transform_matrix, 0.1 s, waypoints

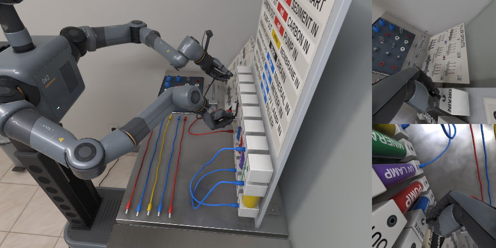R 740 21 215, 83 51 -21, -19 -8 -98, 5, tips 16 37 123, 24 58 125, 6 58 125, -13 51 121. L 738 242 278, 88 -20 -42, 14 -74 65, 4, tips 15 -37 123, 24 -57 125, 6 -58 125, -13 -49 120. Base. Camera 664 -667 791, -10 74 -67, 99 11 -3
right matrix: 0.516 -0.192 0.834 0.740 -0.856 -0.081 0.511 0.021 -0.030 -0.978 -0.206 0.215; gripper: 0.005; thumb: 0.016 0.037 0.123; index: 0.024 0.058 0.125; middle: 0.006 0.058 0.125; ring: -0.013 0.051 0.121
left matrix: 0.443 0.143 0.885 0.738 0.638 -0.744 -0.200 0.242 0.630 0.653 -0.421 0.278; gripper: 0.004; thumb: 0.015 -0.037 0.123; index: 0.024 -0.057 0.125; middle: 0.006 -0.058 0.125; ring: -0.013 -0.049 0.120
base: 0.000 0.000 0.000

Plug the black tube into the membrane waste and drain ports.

right matrix: 0.517 -0.195 0.834 0.746 -0.855 -0.081 0.512 0.021 -0.032 -0.978 -0.208 0.213; gripper: 0.000; thumb: 0.021 0.067 0.110; index: 0.022 0.038 0.117; middle: 0.006 0.047 0.120
left matrix: 0.444 0.142 0.885 0.742 0.638 -0.744 -0.201 0.241 0.630 0.653 -0.420 0.278; gripper: 0.000; thumb: 0.020 -0.057 0.115; index: 0.023 -0.043 0.120; middle: 0.006 -0.051 0.122; ring: -0.013 -0.048 0.119
